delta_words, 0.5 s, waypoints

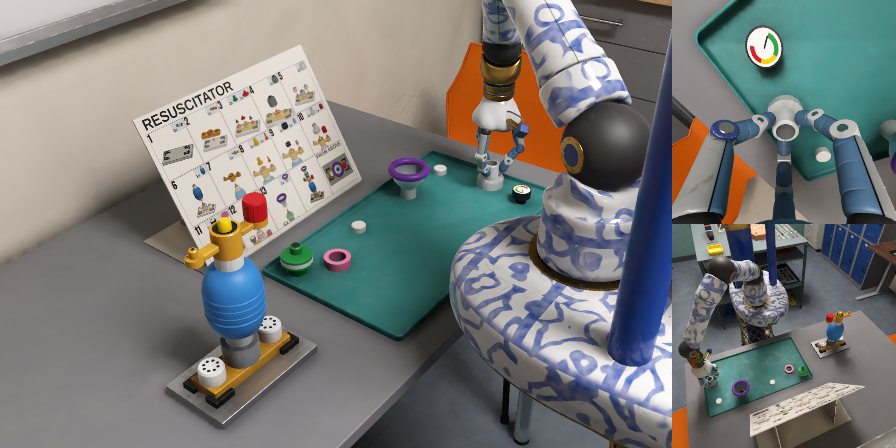R 286 782 1388, 0 100 0, -99 0 15, 27, tips 0 -20 147, 20 11 148, -19 11 148. Base. Camera 833, -2 55 83, 100 3 0

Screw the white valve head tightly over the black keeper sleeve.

R up 1 tipaway 0 close 19t500524487i471483480m530483479 B500500500
